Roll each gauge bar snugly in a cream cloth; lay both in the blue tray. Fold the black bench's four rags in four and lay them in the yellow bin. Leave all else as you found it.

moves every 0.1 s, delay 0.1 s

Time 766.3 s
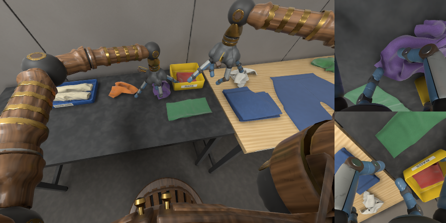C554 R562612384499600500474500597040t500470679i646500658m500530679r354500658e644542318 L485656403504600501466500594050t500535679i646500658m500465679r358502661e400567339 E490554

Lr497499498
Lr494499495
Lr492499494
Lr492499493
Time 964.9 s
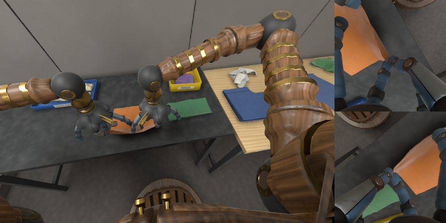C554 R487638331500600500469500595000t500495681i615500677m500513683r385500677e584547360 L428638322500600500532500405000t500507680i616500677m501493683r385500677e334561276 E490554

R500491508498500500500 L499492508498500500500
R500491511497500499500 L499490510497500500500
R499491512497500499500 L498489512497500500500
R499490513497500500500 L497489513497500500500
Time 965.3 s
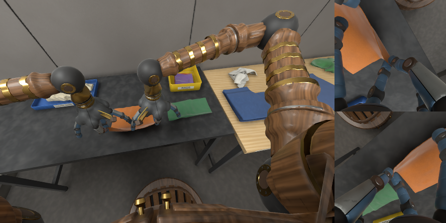C554 R487635334501600498469503595000t500495681i615500677m500513683r385500677e586547360 L427635325501600497532497405000t500507680i616500677m501493683r385500677e335560278 E490554

R499490515497500500500 L498490514497500499500
R499492516496500499500e501500500 L498492516496500499500
R498494517495500499500e499502501 L498493517496500500500
R498496519495500499500e498504501 L497495518495500500500
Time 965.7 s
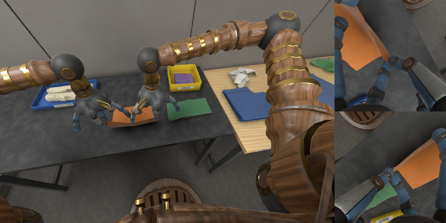C554 R486631341502600491468509594000t500495681i615500677m500513683r385500677e587547360 L425631332502600490531490406000t500507680i616500677m501493683r385500677e337558283 E490554

R498498520495500499500 L497498520495500499500
R498501521495500499500 L497502521495500499500
R497504522494500499500 L497505521494500499500
R497508523493500499500 L496508522493500500500
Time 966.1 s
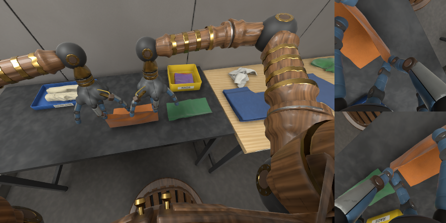C554 R484630349503599483469517593000t500495681i615500677m500513683r385500677e586549360 L424630340503599483531483406000t500507680i616500677m501493683r385500677e340558287 E490554

R497510523493500499500 L497510523493500500500
R498513522494500499500e489514504 L497512523493500499500
R497514522494500499500 L497513522494500499500
R497513521494500499500 L496514520494500500500
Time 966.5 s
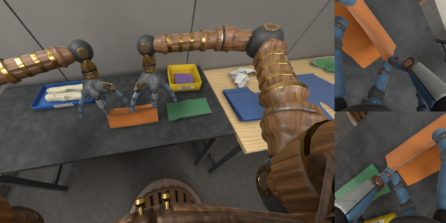C554 R483635359504596472469528591000t500495681i615500677m500513683r385500677e582556362 L422635350505596472531471409000t500508680i616500677m501493683r385500677e345562296 E490554

R498513519494500499500 L497513519494500499500
R499513518495500499500 L498513518495500499500
R498513517496500499500 L498513516496500500500
R498513515496500499500 L499513515496500500500
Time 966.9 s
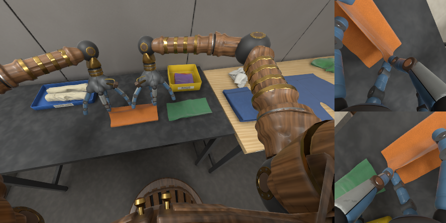C554 R481642369506592462469538587000t500495681i615500677m500513683r385500677e575565363 L420642360507592461530461413000t500507680i616500677m501493683r385500677e352568305 E490554

R499513514496500499500e484510502 L498513514496500500500
R499513512496500499500 L498513513497500500500
R499512512497500499500 L499512512497500500500
R499512510498500499500 L499512510497500500500e514501514
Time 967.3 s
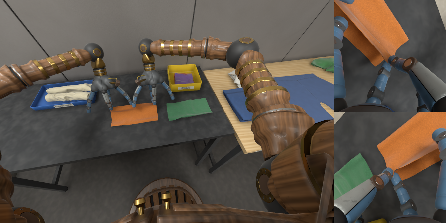C554 R481647375507589456470544584000t500495681i615500677m500513683r385500677e570568364 L420647365508589456530456415000t500507680i616500677m501493683r385500677e357571310 E490554

R500511509498500500500 L500511508498500500500e514494515
R500510507498500500500 L500509507498500500500e513497513
R500508506498500499500 L500508506498500500500
R500504503 L500504503
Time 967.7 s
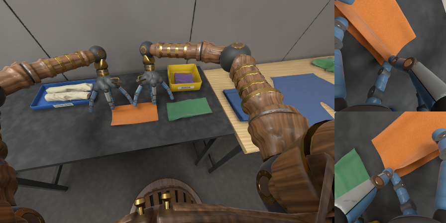C554 R480652379508587452470548582000t500495681i615500677m500513683r385500677e566573364 L419652369508587451529451418000t500507680i616500677m501493683r385500677e361570315 E490554

hold
hold
hold
hold
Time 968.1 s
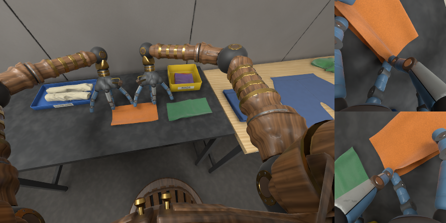C554 R480653380509587451471549582000t500495681i615500677m500513683r385500677e564574364 L419654370508587451530451418000t500507680i616500677m501493683r385500677e363571316 E490554

R501499500t500515492i501500500 L500499500m499522488
R501498501t500507496i509500497m500485490r492500496 Lt500494495i508500496m499514493r492500496
Rt500494498i520500489m500500494r483500491 L501498500t500507498i519500489m499493500r480500489
R501498500t500482498i522500487m500513498r477500487 L501497500t500516499i523500486m499487497r480500489
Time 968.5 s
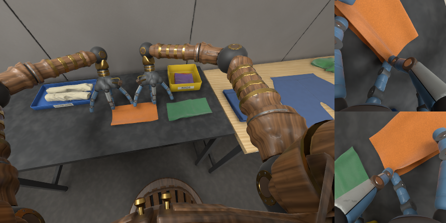C554 R480653380509587451471549582000t500495681i618500676m500513683r383500676e564573364 L419654371508587451530451418000t500508680i617500676m501493683r383500676e363571316 E490554

R501498500t500480499i518500488m500512497r478500485 Lt500518501i519500487m499483497r480500486
R500498500t500482500i513500489r486500489 L501498500t500512500i513500490m500480499r486500489
R500498500t500494499m500504500r492500493 L501498500t500503499i508500493m500490499
Rt500500499i504500496 L501498500t500499499i505500496
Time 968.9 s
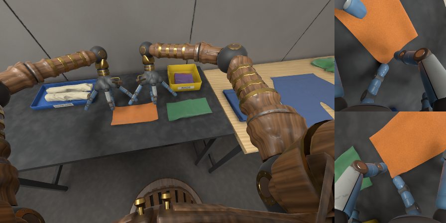C554 R480653381509587451471549582031t500474680i642500661m500524678r356500660e563573364 L419653371508587451530451418031t500526679i643500660m500476679r357500660e363570316 E490554

R501498500i503500497 L500498500
R501498500i503500497 L500498500m500501500
R501498500 L501498500
R500498500i503500497 L501498500
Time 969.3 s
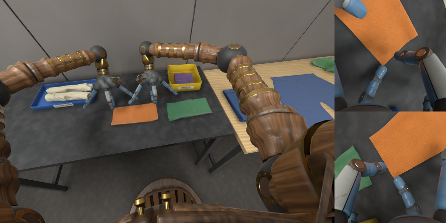C554 R480652381509587451471549582030t500475679i640500663m500525679r354500657e563573364 L418652372508587451530451418031t500525679i646500657m500475679r354500658e363570316 E490554

Ri503500497
R501499499i503500497
Ri504500497
hold
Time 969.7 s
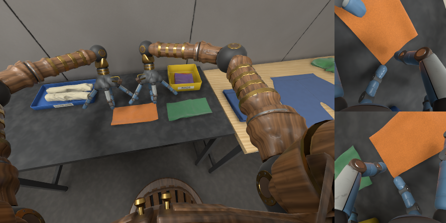C554 R480652381509587451471549582030t500475679i638500665m500525679r354500657e563573364 L418652372508587451530451418030t500525679i646500657m500475679r354500658e363570316 E490554

Rt500497500m500503500
R501497499501500501500t500492500i505500496m500509500 L501497499501500500500
R501495500t500488500i505500496m500513500 L501496500
R501494500502501500500 L500494500502500500500
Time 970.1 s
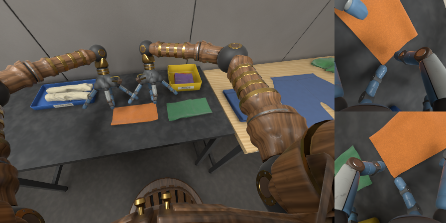C554 R480651382508587452470548582045t500467679i644500660m500532679r354500657e564572364 L418652372508587451530451418030t500525679i646500657m500475679r354500658e363570316 E490554

R501494500503501500500 L500493500503500500500
R501492500i502500498 L499492499503500501500
R501491500502500501500 L499491499503500501500
R501491500504500501500e500491501 L498490500503500500500
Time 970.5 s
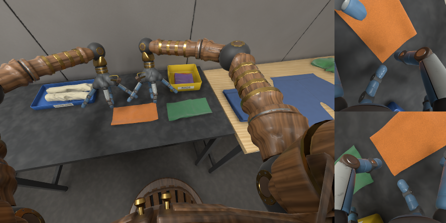C554 R479648382508589454471546584056t500463679i644500659m500538679r354500657e565571364 L418649372507589455530455416030t500525679i646500657m500475679r354500658e361568315 E490554

R501490499504499501500i503500497 L498488499504500500500
R501486498505499501500 L496486498505500501500
R501484497506498502500 L493484498506500501500
R500482497507497503500 L489481497507500501500
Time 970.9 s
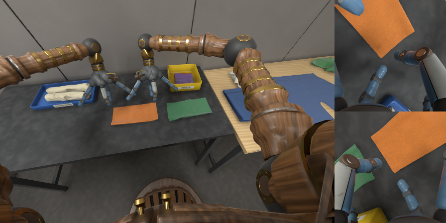C554 R479643382507592461469539587056t500463679i644500660m500538679r354500657e568566364 L416644372507592461530461413030t500525679i646500657m500475679r354500658e358564312 E490554

R499480497507496503500 L486479495507500501500
R498480496508494503500e504483499 L483478494508500502500
R497482496508492504500 L482478494508500502500
R497486496507491504500 L482477493508500501500
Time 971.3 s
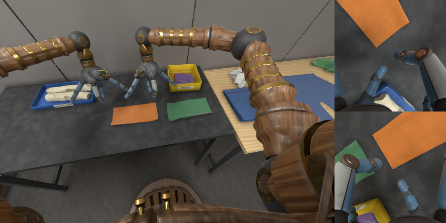C554 R478636381505596473460527588056t500463679i644500660m500538679r354500657e572559363 L409636371504596472531472409030t500525679i646500657m500475679r354500658e351557304 E490554

R498490496507490504500 L483479493508500501500
R497493495506488504500 L483479493507500501500
R496494494505486503500 L484480492506500501500
R495495493505485503500 L484481492505499501500
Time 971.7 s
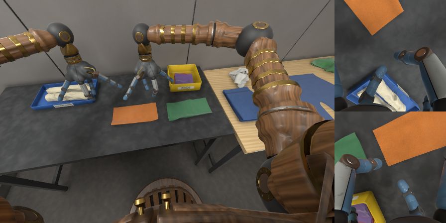C554 R476632380503599483444516582056t500463679i644500660m500538679r354500657e575555363 L400626369503599484531484406030t500525679i646500657m500475679r354500658e344551293 E490554

R494495492505484502500e497496500 L483481492504499501500
R494496491504484502500e496494500 L483482492504500501500
R494496491503484502500 L484483492504500501500
R494497491503485502500 L485484491503499501500
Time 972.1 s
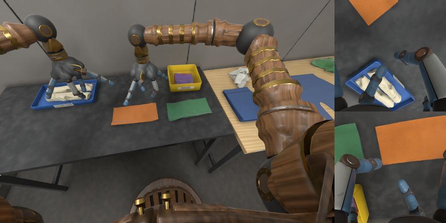C554 R473630377503600492423508564056t500463679i644500660m500538679r354500657e573553363 L392618366502600492532492406030t500525679i646500657m500475679r354500658e338545281 E490554

R494497491503486502500 L486484492503499501500
R494498491503486502500 L486486492503500501500
R494498490503487501500 L487487492502500501500
R494498492502489501500 L488487493502500500500
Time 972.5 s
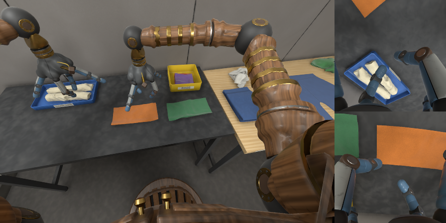C554 R470630374502600496412503548056t500463679i644500660m500538679r354500657e573553363 L386613363501600496533496406030t500525679i646500657m500475679r354500658e336543275 E490554

R494499492502490501500 L489488493502500500500
R495500492502491501500e497498500 L491490493502499501500
R496499493502492502500 L492492494502499501500
L496495496
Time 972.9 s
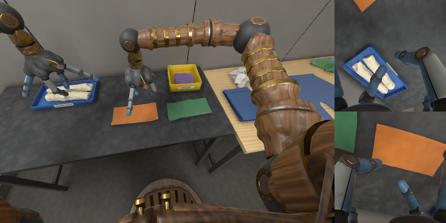C554 R467629371501600500406501534056t500463679i644500660m500538679r354500657e571552363 L381608361500600499533499406030t500525679i646500657m500475679r354500658e334541268 E490554

R501499498500499500500
hold
L501499500
hold
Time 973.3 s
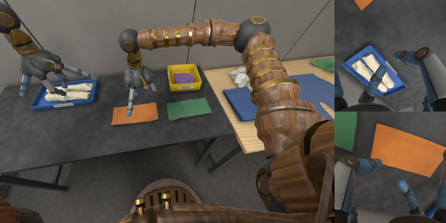C554 R467629371500600500405500532056t500463679i644500660m500538679r354500657e571551363 L380607360500600500533499406030t500525679i646500657m500475679r354500658e334540266 E490554

R501499499
R499501498500498500500
R497504497500496500500
R494507495500494500500
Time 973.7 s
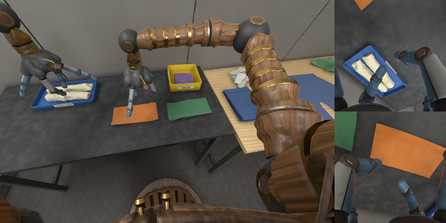C554 R466629370500600500405500530056t500463679i644500660m500538679r354500657e570552364 L379607360500600499533499406030t500525679i646500657m500475679r354500658e334540267 E490554

R491509493500491501500
R488511492501489501500
R487512491501488500500
R486513490500487500500
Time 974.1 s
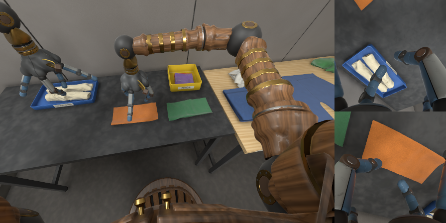C554 R461634368500600500401500516056t500463679i644500660m500538679r354500657e566555364 L379607360500600499533499406030t500525679i646500657m500475679r354500658e334540266 E490554

R486514490500487500500e483507501
R487514491500487500500
R489514492500487501500
R491516493500490501500
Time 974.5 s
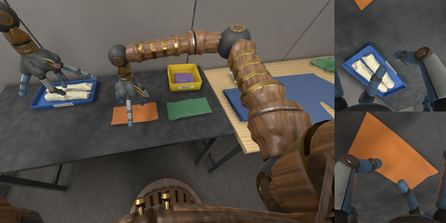C554 R455640364501600500400501495056t500463679i644500660m500538679r354500657e559558365 L380606360500600499533499406030t500525679i646500657m500475679r354500658e334540267 E490554

R495519495500494500500
R498519497501497500500
R499516498501498501500
R500512498e498506501
